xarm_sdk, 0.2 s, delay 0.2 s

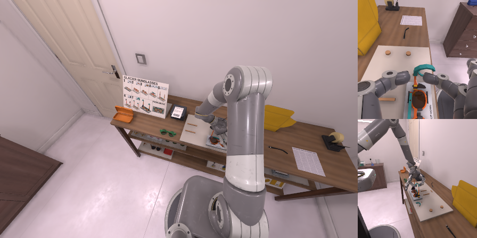R 507 -46 151, -1 -83 -55, -100 1 0, 23, tips 0 -26 159, 30 107 170, 0 21 161, -30 106 171. Base. Camera 11 179 868, 58 18 -80, 30 -96 0
arm.set_servo_cartesian([507.1, -46.4, 151.0, 179.7, -56.6, -90.4])
arm.set_gripper_position(131)
arm.move_thumb(0.0, -25.9, 158.5)
arm.move_index(30.3, 107.1, 170.5)
arm.move_middle(0.0, 20.7, 160.6)
arm.move_ring(-30.3, 106.1, 170.9)
base.move(0.0, 0.0, 0.0)

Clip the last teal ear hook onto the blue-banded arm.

arm.set_servo_cartesian([507.3, -41.5, 154.4, 179.8, -56.6, -90.4])
arm.set_gripper_position(188)
arm.move_thumb(0.0, -30.2, 158.5)
arm.move_index(30.3, 123.9, 157.4)
arm.move_middle(0.0, 27.1, 160.2)
arm.move_ring(-30.3, 124.1, 157.8)
